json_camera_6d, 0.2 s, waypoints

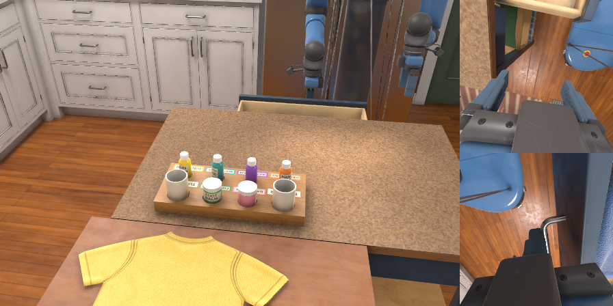R 324 -201 1735, 0 86 50, -15 50 -85, 0. L 628 -230 1509, -1 90 44, 15 -44 89, 92. Base. Camera 1541, -1 -82 -57
{"right": {"position": [0.324, -0.201, 1.735], "rotation": [0.989, 0.077, -0.127, -0.148, 0.497, -0.855], "gripper": 0.000}, "left": {"position": [0.628, -0.230, 1.509], "rotation": [-0.988, -0.081, 0.130, 0.153, -0.437, 0.886], "gripper": 0.092}, "base": [0.000, 0.000, 0.000]}

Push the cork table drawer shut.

{"right": {"position": [0.317, -0.182, 1.710], "rotation": [0.987, 0.085, -0.133, -0.157, 0.441, -0.883], "gripper": 0.002}, "left": {"position": [0.628, -0.229, 1.508], "rotation": [-0.988, -0.080, 0.131, 0.153, -0.439, 0.885], "gripper": 0.092}, "base": [0.001, 0.000, 0.000]}
